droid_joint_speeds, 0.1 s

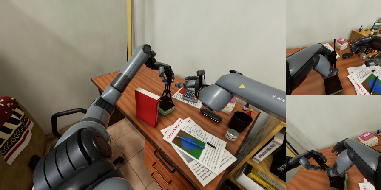R joints 99 17 -78 70 -134 27 -46, 584 333 258, 3 93 -38, 100 -3 0, 59, tips 17 9 123, 27 84 124, 6 85 124, -16 84 121. L joints 27 59 16 86 88 -87 16, 595 427 223, -3 -61 -79, -100 5 -1, 24, tips 17 -25 124, 25 -64 125, 6 -66 125, -14 -62 121. Torso joints 510. Camera 106 68 542, 52 63 -58, 77 -63 0

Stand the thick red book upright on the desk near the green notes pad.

[0.00, 0.00, 0.00, 0.00, 0.00, 0.00, 0.00, 0.39, 0.000, 0.000, 0.000, 0.000, 0.000, 0.000, 0.000, 0.000, 0.000, 0.000, 0.000, 0.000, 0.00, 0.00, 0.00, 0.00, 0.00, 0.00, 0.00, 0.73, 0.002, 0.021, 0.003, 0.001, -0.013, 0.001, 0.000, -0.012, 0.001, 0.000, -0.013, -0.001, 0.000]
